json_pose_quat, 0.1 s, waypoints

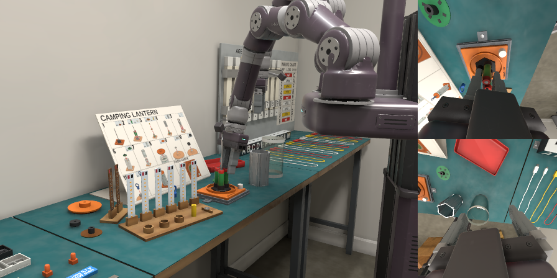R 323 -433 254, 0 0 -100, 0 -100 0, 94. L 379 -99 86, 13 17 -98, -81 59 -1, 27. Base. Camera 141 1101 407, 24 -95 -18, -97 -25 2
{"right": {"position": [0.323, -0.433, 0.254], "rotation": [0.001, -1.000, 0.000, 0.001], "gripper": 0.094}, "left": {"position": [0.379, -0.099, 0.086], "rotation": [0.097, -0.451, 0.886, 0.046], "gripper": 0.027}, "base": [0.000, 0.000, 0.000]}

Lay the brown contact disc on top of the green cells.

{"right": {"position": [0.323, -0.434, 0.254], "rotation": [0.000, -1.000, 0.000, 0.000]}, "left": {"position": [0.379, -0.098, 0.166], "rotation": [0.094, -0.453, 0.886, 0.045], "gripper": 0.028}, "base": [0.000, -0.001, 0.000]}
